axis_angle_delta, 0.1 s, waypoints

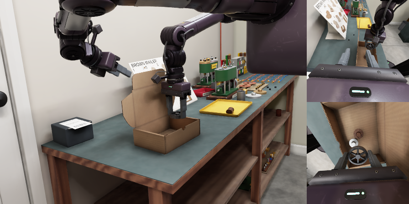R 451 -41 99, 0 0 -100, 99 -17 0, 57. L 546 131 273, 0 -87 -50, -100 1 0, 46. Base. Camera -139 782 397, 63 -74 -24, -77 -64 -6

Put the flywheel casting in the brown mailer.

right position: 0.0 5.5 0.1; rotation: -0.02 0.02 1.00 4.5; gripper: 4.7
left position: 0.0 -0.1 0.0; rotation: 0.27 -0.06 0.96 0.5
base: 0.0 0.0 0.0
